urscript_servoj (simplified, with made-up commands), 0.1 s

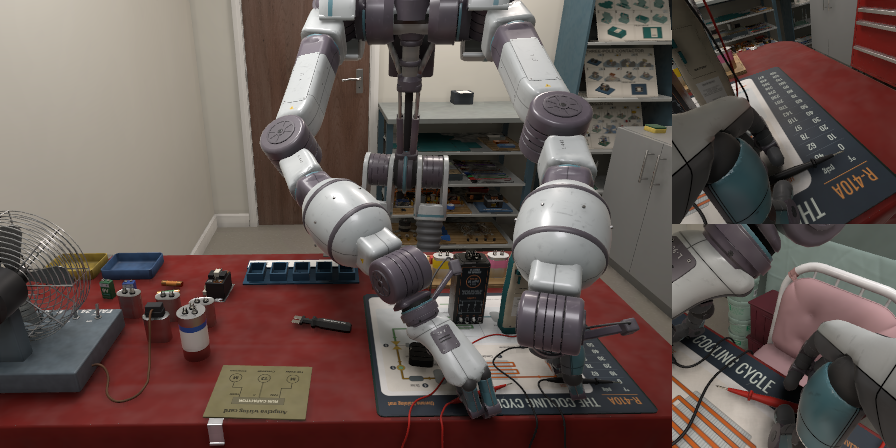R joints 63 8 -75 53 62 -34 19, 784 174 4, -14 30 -94, 88 47 2, 10, tips 24 37 133, 26 80 136, 8 54 93. L joints 73 16 -88 28 77 -105 -155, 706 346 5, -2 36 -93, 100 6 0, 9, tips 24 -37 133, 26 -79 135, 9 -54 93. Torso joints 554. Base. Camera 1438 65 600, -90 -18 -39, -19 98 -1
right: servoj([1.1005, 0.1383, -1.3006, 0.9326, 1.0908, -0.5908, 0.3281])
right: rq_move(234)
right: set_thumb([0.024, 0.037, 0.133])
right: set_index([0.026, 0.080, 0.136])
right: set_middle([0.008, 0.054, 0.093])
left: servoj([1.2752, 0.2823, -1.5442, 0.4916, 1.3401, -1.8373, -2.7100])
left: rq_move(235)
left: set_thumb([0.024, -0.037, 0.133])
left: set_index([0.026, -0.079, 0.135])
left: set_middle([0.009, -0.054, 0.093])
set_torso([0.554])
set_base([0.000, 0.000, 0.0000])

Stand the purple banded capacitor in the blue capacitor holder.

right: servoj([1.0994, 0.1520, -1.3077, 0.9594, 1.0755, -0.5936, 0.3539])
right: set_index([0.026, 0.079, 0.136])
right: set_middle([0.008, 0.054, 0.092])
left: servoj([1.2848, 0.3186, -1.5347, 0.5666, 1.3448, -1.8610, -2.6741])
left: rq_move(234)
left: set_thumb([0.025, -0.037, 0.133])
left: set_middle([0.009, -0.055, 0.092])
set_base([0.000, 0.000, 0.0002])
